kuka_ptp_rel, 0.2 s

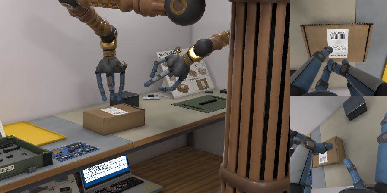R joints 49 85 -117 128 13 -49 -99, 677 -55 1005, 67 42 -61, -52 -33 -79, 50, tips 0 -35 179, 140 0 163, 0 35 179, -146 0 157. L joints 33 97 -116 90 100 -64 17, 725 166 951, -3 -3 -100, -81 58 1, 0, tips 0 -27 160, 32 -5 189, -1 -34 189, -32 -4 190. Torso joints 400. Base. Camera -1044 1094 1412, 82 -52 -23, -53 -85 1

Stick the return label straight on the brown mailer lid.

R: PTP_REL {A1 -0.01, A2 -0.15, A3 -0.10, A4 -0.15, A5 -0.14, A6 0.07, A7 -0.02}
R: GRIP(49.9)
L: PTP_REL {A1 6.05, A2 3.00, A3 1.53, A4 8.36, A5 -2.58, A6 3.48, A7 0.84}
L: SET_middle({middle_x 0.0, middle_y -1.0, middle_z 0.9})
SET_torso({t1 1.4})
